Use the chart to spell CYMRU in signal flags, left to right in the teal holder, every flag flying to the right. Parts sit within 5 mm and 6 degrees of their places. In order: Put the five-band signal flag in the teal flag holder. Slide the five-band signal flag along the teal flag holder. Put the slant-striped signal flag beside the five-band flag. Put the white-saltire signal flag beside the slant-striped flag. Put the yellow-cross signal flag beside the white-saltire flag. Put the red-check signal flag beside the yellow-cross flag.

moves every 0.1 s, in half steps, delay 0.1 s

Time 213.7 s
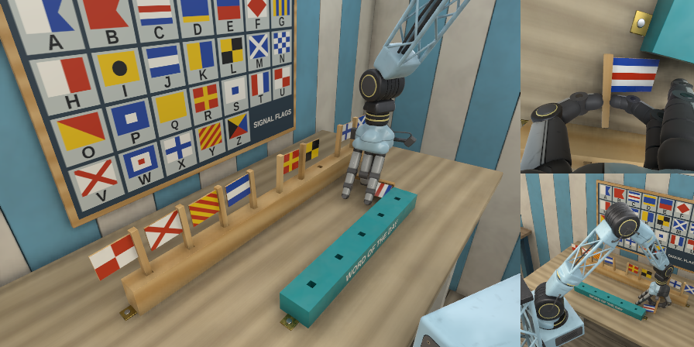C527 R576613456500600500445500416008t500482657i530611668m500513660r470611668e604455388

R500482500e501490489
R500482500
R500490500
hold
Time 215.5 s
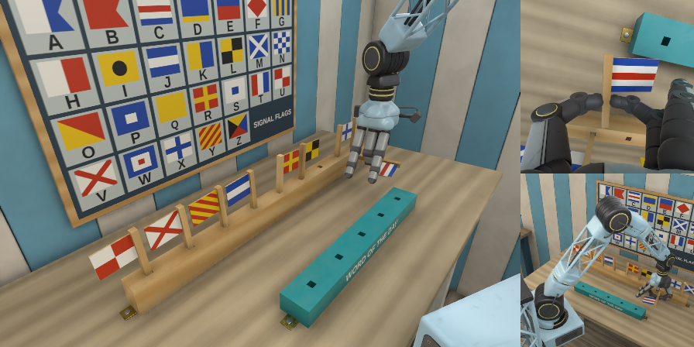C527 R578596455503600497442499419008t500482657i530611668m500513660r470611668e604447378

R504474494487520487500
R503476497485522486500
R504476494482526483500
R504478492477532480500
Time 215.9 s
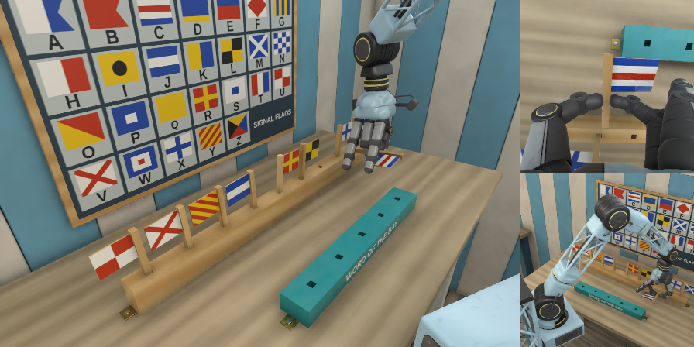C527 R579590453512598485429498430008t500482657i530611668m500513660r470611668e600448380

R504480492472536479500
R506482492470538480500
R507484489467540481500
R508484487465540484500
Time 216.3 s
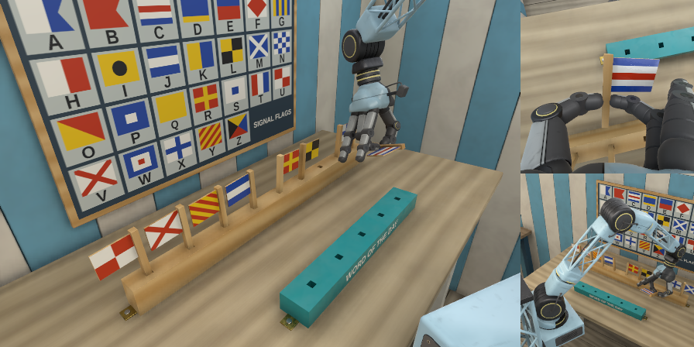C527 R580585451518590460411497454008t500482657i530611668m500513660r470611668e595456388

R510488486464540486500
R512490484463542489500
R512492484462542491500
R513494483460542494500
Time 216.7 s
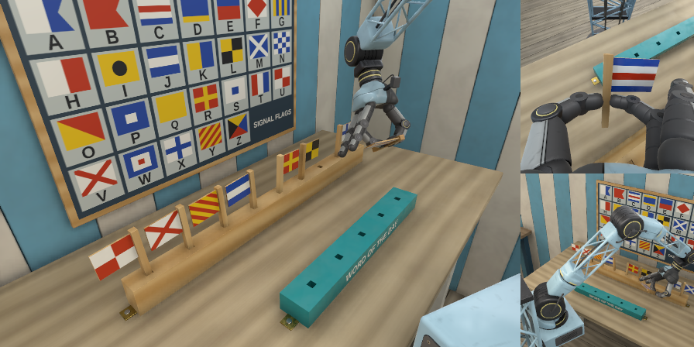C527 R582582447509575434401498484008t500482657i530611668m500513660r470611668e596466399

R514496479460542498500
R514498477461542502500
R515500476461542504500
R515502476460542507500e543542530
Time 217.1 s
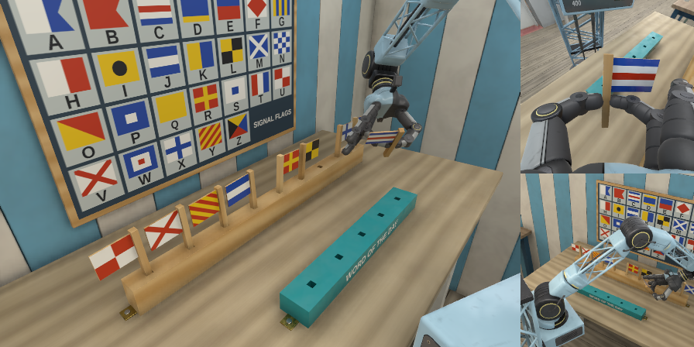C527 R584581442486553417401498515008t500482657i530611668m500513660r470611668e603475407

R513502475461544510500e544538526
R512504473464544512500e550532519
R512504471464542514500
R509508470467538515500
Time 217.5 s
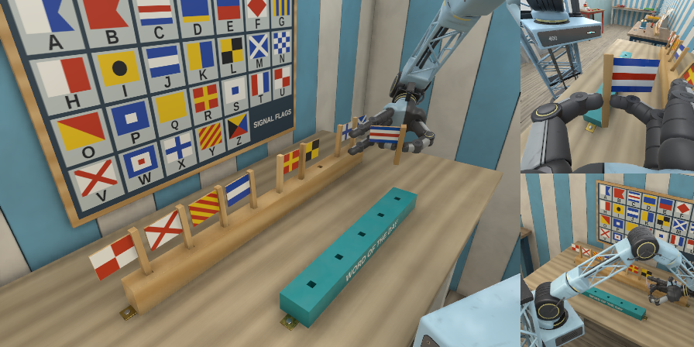C527 R586581436455528415411499546008t500482657i530611668m500513660r470611668e614482411

R505510471473534515500e567520506
R503510472478530516500e578518500
R503512472482528514500e580518495
R500516473485524511500e573516493
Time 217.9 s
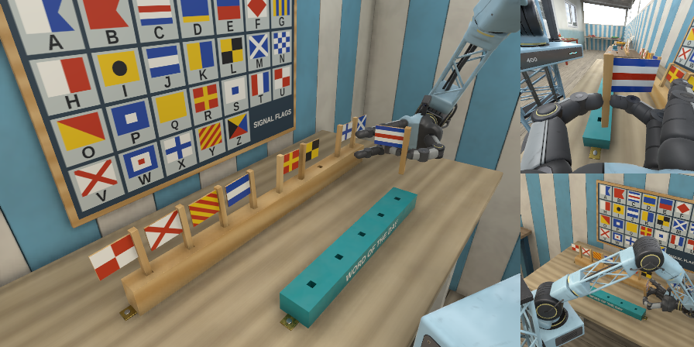C527 R586583430435507424424500565008t500482657i530611668m500513660r470611668e629486412

R496516474488518508500e551514496
R493516477492512507500
R491516478496510506500
R489514478
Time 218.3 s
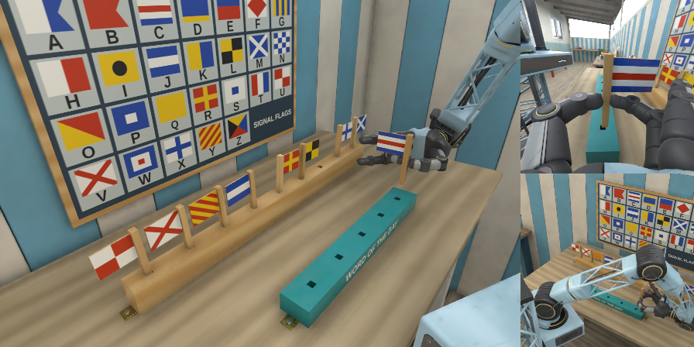C527 R584586425427498432432501573008t500482657i530611668m500513660r470611668e636489411

R490516482500502500500
R490514489
R494508494
R499502496500500500500
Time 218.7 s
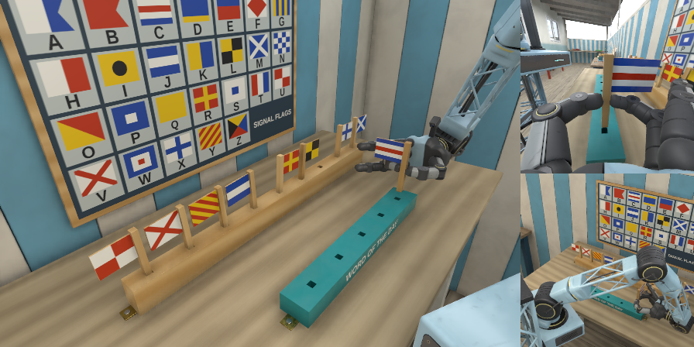C527 R582589422426498432432501574008t500482657i530611668m500513660r470611668e636490412

R499502498
hold
hold
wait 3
R497504497502502499500
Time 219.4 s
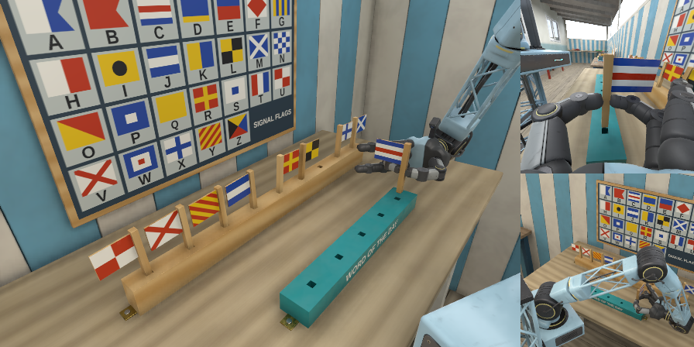C527 R582589422426498432432501574008t500482657i530611668m500513660r470611668e636490412

R494510496
R495514497
R498514501
R500510500
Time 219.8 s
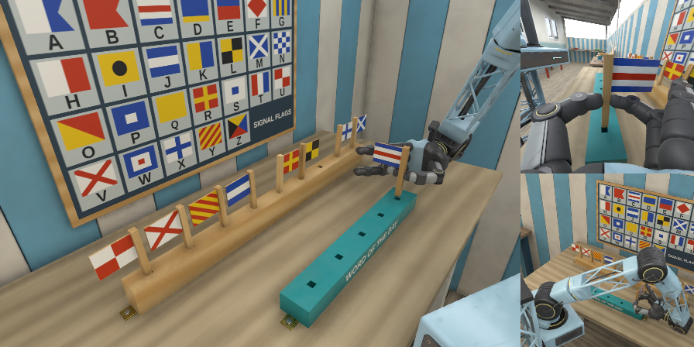C527 R582592421426498433433500574008t500482657i530611668m500513660r470611668e637491413

R500506500502500499500
R500504500
R500506500t500502500m500494497
R500506500
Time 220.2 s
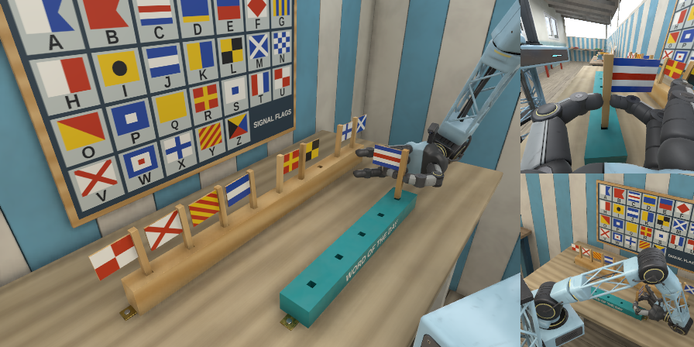C527 R582593421426499433433500574008t500482657i530611668m500513660r470611668e637492413

R500506500
R499508498
R500510500
R500510500
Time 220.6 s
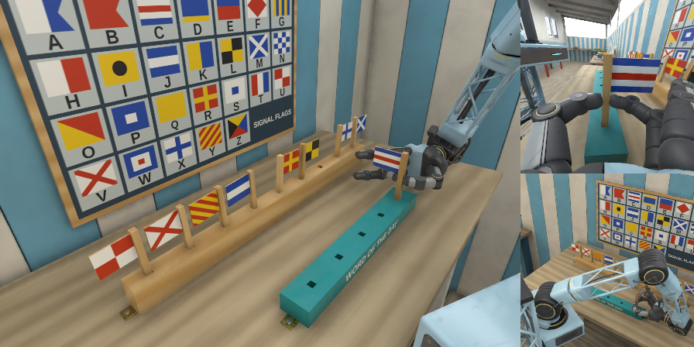C527 R582595421426499433433500574008t500481658i530611668m500513660r470611668e637493414

R500508500
hold
hold
hold
R500508500
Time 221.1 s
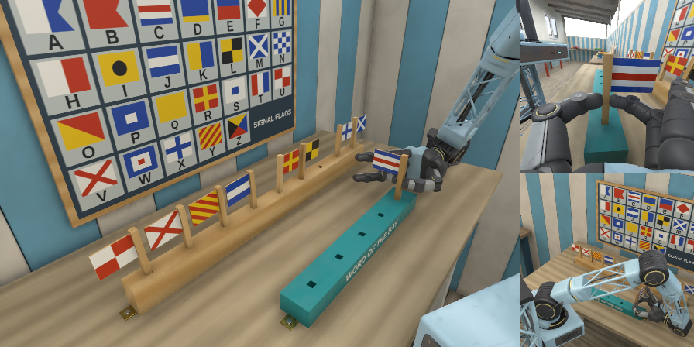C527 R582596421426499433433500574008t500481658i530611668m500513660r470611668e637494414

R500516500
R500520500
R499520498m500496498
R499516498t500501500m500499500
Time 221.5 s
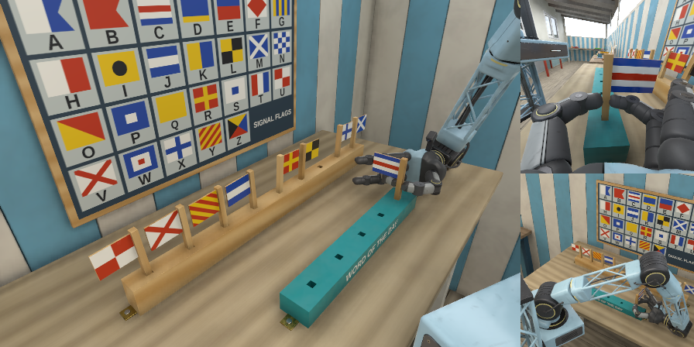C527 R582599421426499433433500574008t500481658i530611668m500513660r470611668e637497416

R500510500t500499500m500501500
hold
Rt500498500m500501499
hold
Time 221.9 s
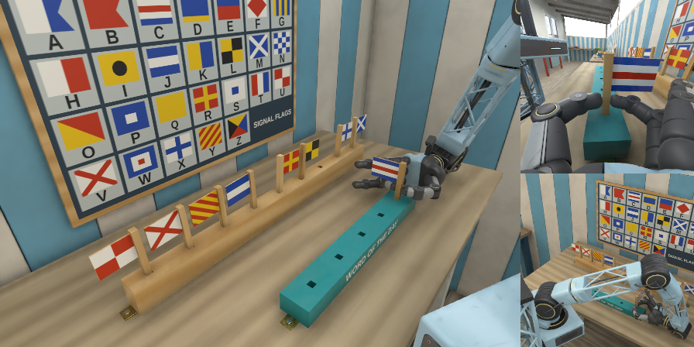C527 R582601421426499433433500574011t500480658i530611668m500514660r470611668e638499416

Rt500496500m500503500
R503500501t500494500i500504497m500508500r500505497
R506500506t500494499i500507494m500509500r500507495
R513498513i500510492r500507494
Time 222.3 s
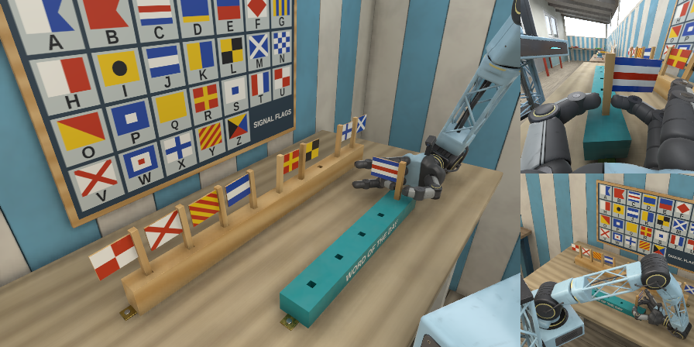C527 R582601421426499433433500574020t500476658i530612667m500519660r470612667e638499416

R516498518t500499500i500509492r500509492
R523498524i500509493r500508493
R526496527i500508493
R528490527i500508493
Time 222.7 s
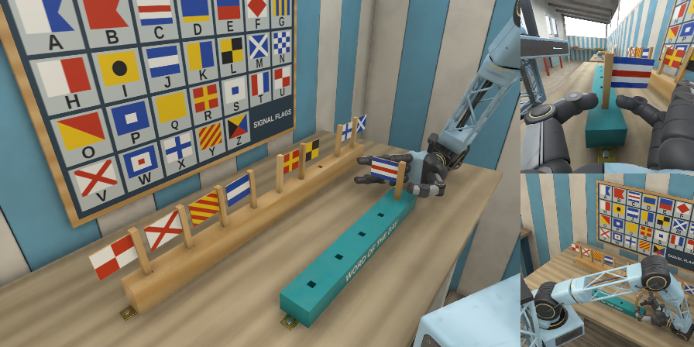C527 R586601426426499433433500574027t500474658i530619662m500524660r470622659e640501416

R524486524i500505496
R519484521r500501499
R513486515e513502496
R506492506
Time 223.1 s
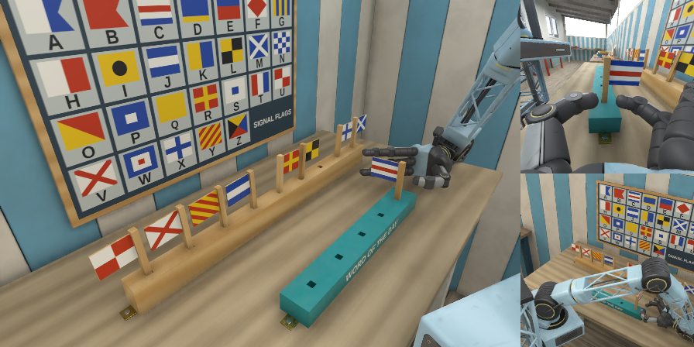C527 R591598431426499433433500574027t500474658i530624657m500524660r470624657e642501416

R503496501
hold
hold
Rm500501501
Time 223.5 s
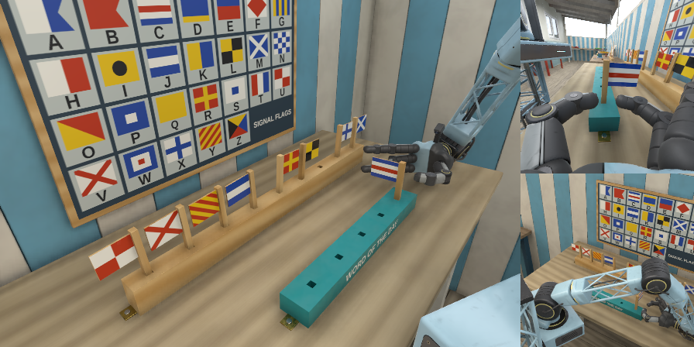C527 R592597432426499433433500574027t500474658i530625657m500524660r470625657e642501415

Rt500492508m500508508
Rt500475518m500528518
Rt500451520m500551519
Rt500446511m500555509
Rm500538500
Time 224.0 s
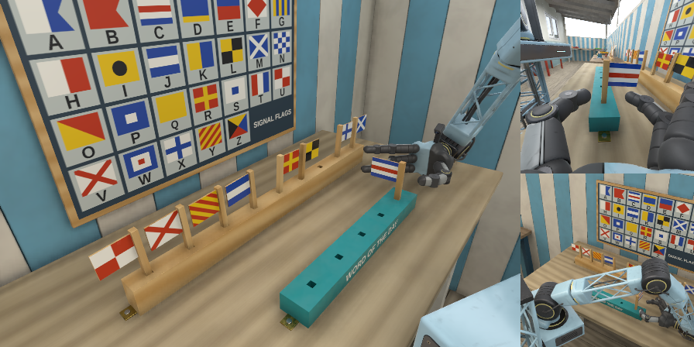C527 R592597432426499433433500574098t500441678i530625657m500563681r470625657e642501415

Rt500479498m500518497
Rt500488497
hold
R500498500t500498499m500499500
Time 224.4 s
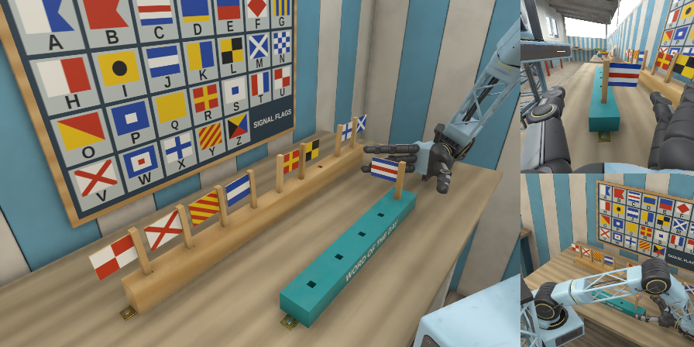C527 R592597432426499433433500574152t500409677i530625657m500590678r470625657e642501415

R501490502t500504499m500495500
R503482503t500508500m500492500
R503474503t500510499m500490499e519488488
R503470503t500510499m500490499e532486481
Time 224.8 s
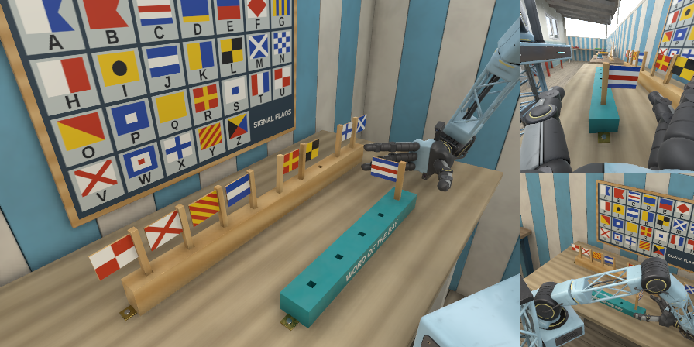C527 R592595432426499433433500574145t500414677i530625657m500583679r470625657e644499414

R505468503t500509499m500490499e522484484
R503468503502496499500t500507500m500490500
R499468504506488494500t500506500m500489500
R497466505511480488500t500506500m500489501
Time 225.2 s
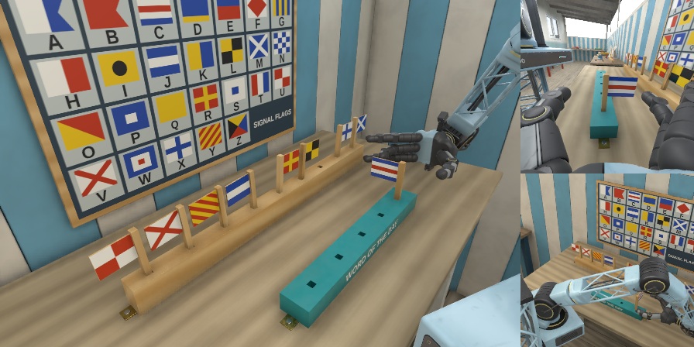C527 R593588433427500431431500573122t500425676i530625657m500570678r470625657e645494411

R495464504518468486500t500507499m500489500
R493464504525458481500t500508500m500489500
R491462505534448481500t500508500m500488500
R490460503542442480500t500509500m500488500
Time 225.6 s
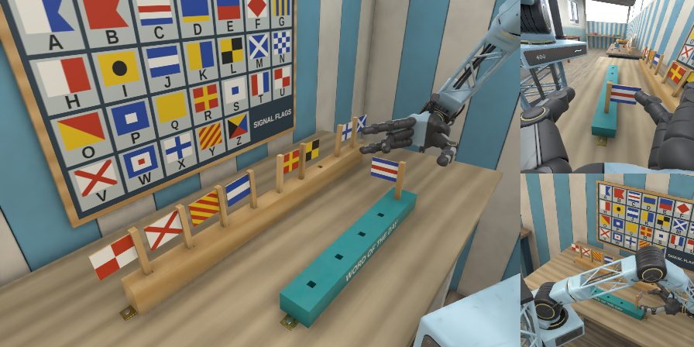C527 R592581434448520417415499553101t500432676i530625657m500556678r470625657e633483409

R487460500546438485500t500509500m500488500
R486460494548436491500t500509500m500489500
R484462490549434497500t500509500m500489500
R483464487551436501500t500509500m500488500
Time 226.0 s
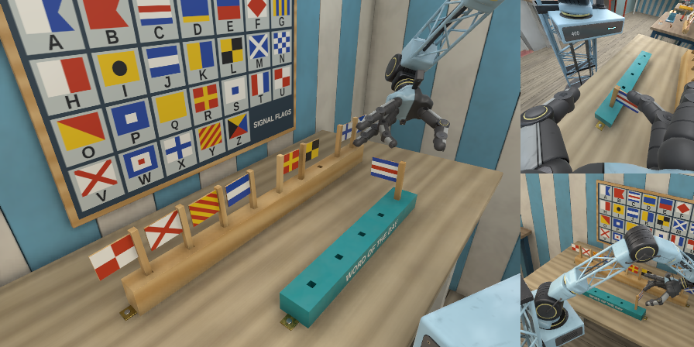C527 R591573433491552415400497509077t500442676i530625657m500543678r470625657e618466399

R481470481549438507500t500509500m500488500
R480476477544440513500t500510500m500488500
R479486473542442518500t500511500m500490500
R478494471538446521500t500512500m500495500
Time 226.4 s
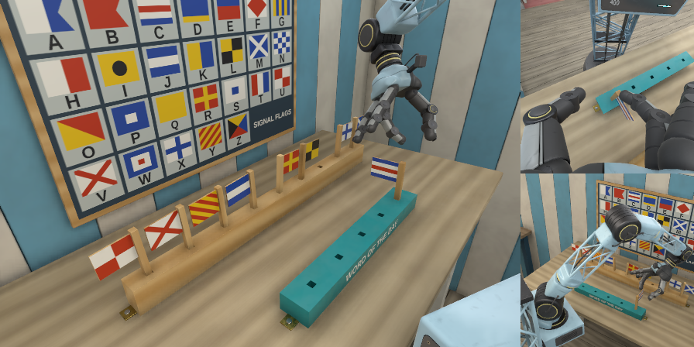C527 R588568430519578441408494462053t500452676i530625657m500528678r470625657e612448379

R481502473531454519500t500512500m500496500e485442408
R484512476523462518500t500512500e486458429
R484518482515474514500t500512500
R489520487509484510500t500502499m500498499
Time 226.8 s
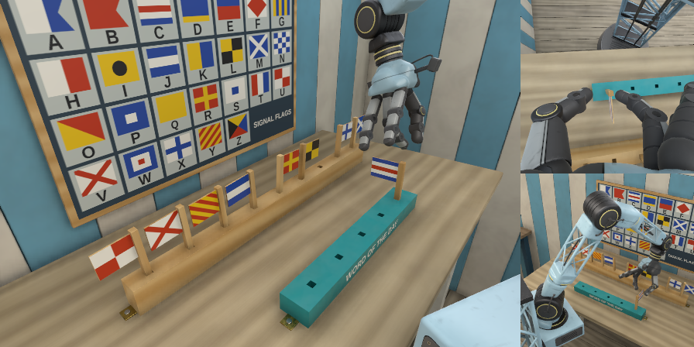C527 R583570424523591466426493433035t500465676i530625657m500524678r470625657e610438364

R493518490t500503499i500497503m500493498r500496504
R494514494t500503500i500500499m500501500r500500501
R497508497501500502500t500505500m500502501
Ri500501499r500501499
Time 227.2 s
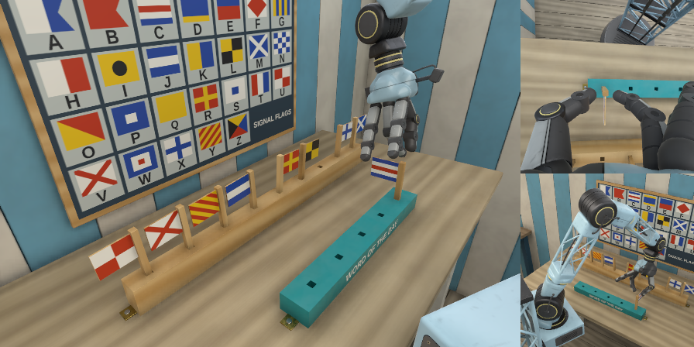C527 R582573423522593469430493429027t500470676i530623659m500521677r470624658e610438363

Rt500501500m500499500
Rt500503499i500501499m500494498r500499501
Rt500502500i500503497m500501500r500502498
Ri500504496
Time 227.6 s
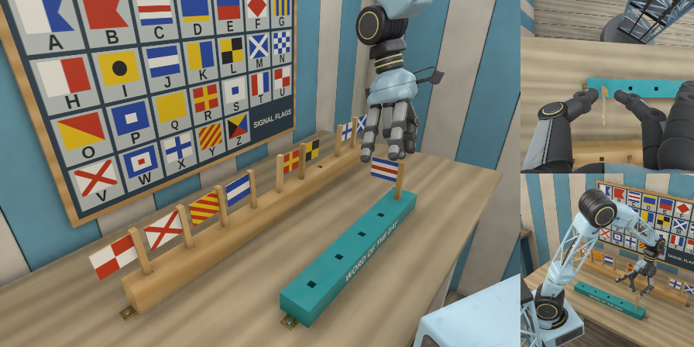C527 R582573423521593470430493429023t500473675i530621661m500520677r470622659e610438363

Ri500505496
Rr500503497
hold
Ri500501499
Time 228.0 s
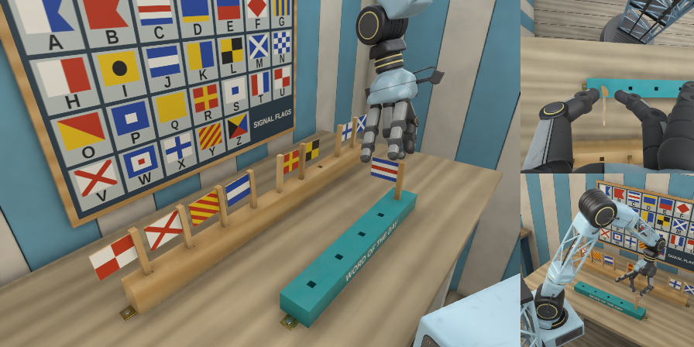C527 R582573423521593470430493429025t500474676i530624658m500523678r470622659e610438363

R500502500
R501508502
R501518502
R501528502
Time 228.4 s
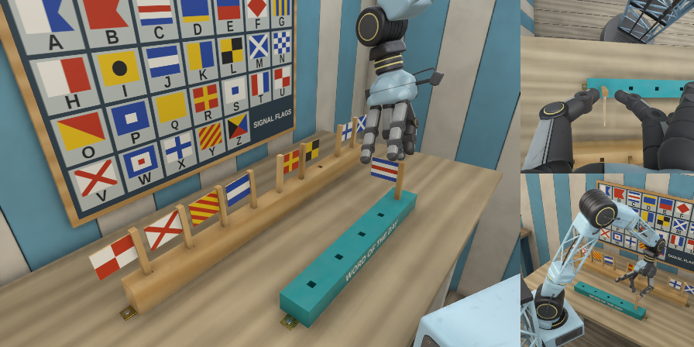C527 R582575423521593470430493429026t500475676i530625657m500523678r470622659e610439364

R501536502m500499500r500502498
R501536502t500504500m500496500
R502532499m500495500
R501522497t500504500m500495500r500503497
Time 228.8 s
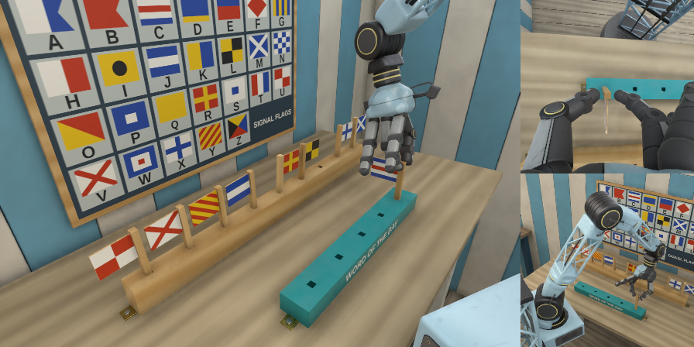C527 R582583423521593470430493429020t500477676i530625657m500520678r470621660e610441369

R499514498t500504500m500495500
Rt500504500m500495500
R500502500t500504500m500495500
Rt500504500m500495500
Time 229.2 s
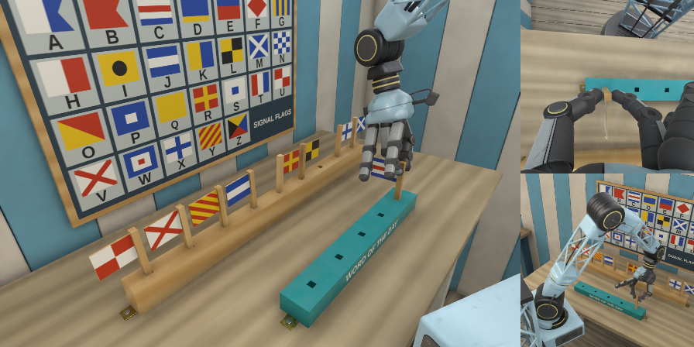C527 R582585423521593470430493429011t500481676i530625657m500515678r470621660e610442370

Rt500499500m500499500
Rt500504499i500498502m500493497r500503497
Rt500509496i500494505m500485493r500499501
Rt500514494i500493506m500479490r500495504
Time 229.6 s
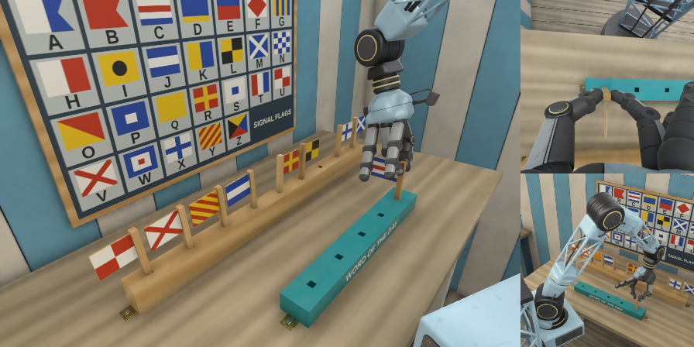C527 R582585423521593470430493429008t500482676i530623659m500513678r470620661e610442370

R500492500i500492506r500493506
R500482500t500513495i500492506m500480491r500492506
R500470500i500492506r500493505
R500464500i500492505
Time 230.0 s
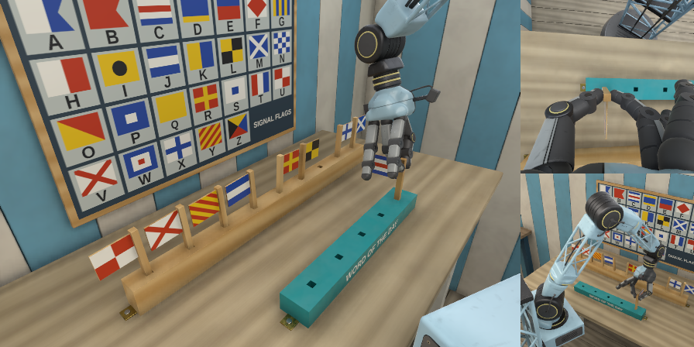C527 R582581423521593470430493429006t500483675i530613666m500513677r470610669e610441368

R500458500i500492505r500499501
R500456500i500492505
R496464495500504500500i500492505r500501499
R488476489500510500500
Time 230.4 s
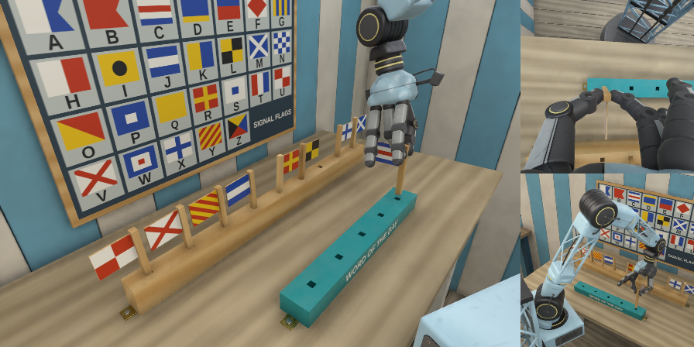C527 R582573423520593470429493430006t500483675i530603673m500513677r470608670e610438362

R472484473500520500500
R457488457500528500500i500498501r500497502
R441492441500538500500
R432494432498548501500
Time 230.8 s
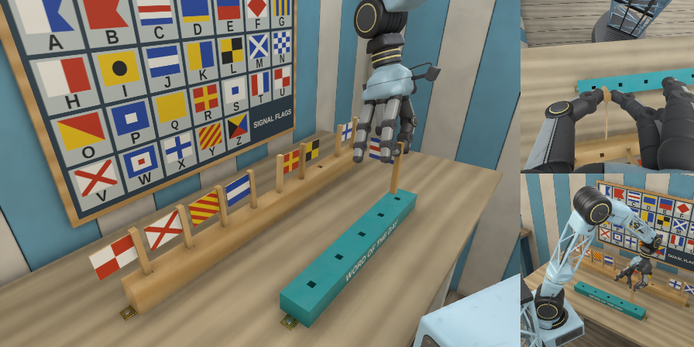C527 R573570414514593467416493446006t500483675i530599675m500513677r470606672e607435356

R426494427498554501500
R427496425501558502500
R427498423501560502500
R427498423499560503500
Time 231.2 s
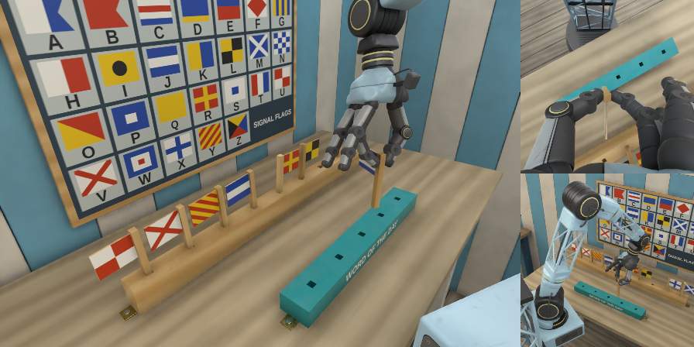C527 R556569397499594465401494485006t500483675i530599675m500513677r470604673e603431346

R426498425499560503500
R426498425499560503500
R427500423501560502500
R426502421500560500500
